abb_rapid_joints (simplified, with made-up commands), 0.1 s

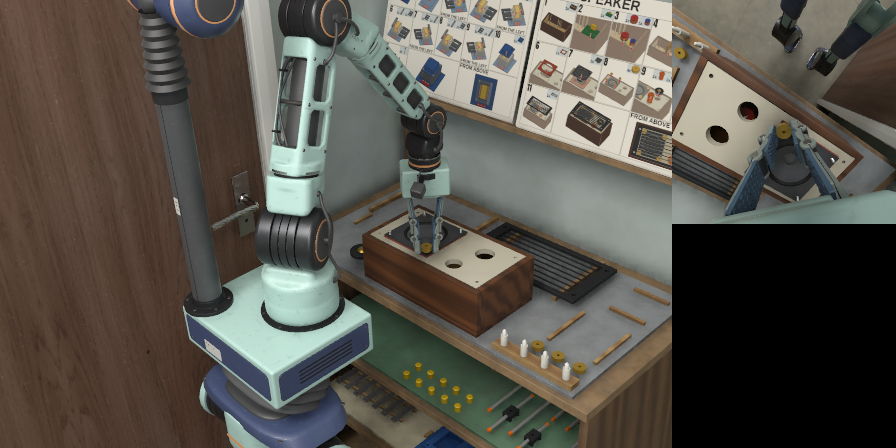R joints -28 17 -23 127 11 37 128, 397 53 150, 0 0 -100, -77 64 0, 24. Torso joints 379. Base. Camera -675 -999 1090, 54 67 -51, 75 -65 -7
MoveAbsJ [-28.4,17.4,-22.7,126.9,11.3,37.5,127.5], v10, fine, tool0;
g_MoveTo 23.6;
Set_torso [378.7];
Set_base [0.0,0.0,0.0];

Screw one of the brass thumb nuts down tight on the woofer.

MoveAbsJ [-28.3,17.4,-22.7,127.0,11.3,37.4,127.2], v10, fine, tool0;
g_MoveTo 33.8;
Set_base [0.0,0.2,0.0];
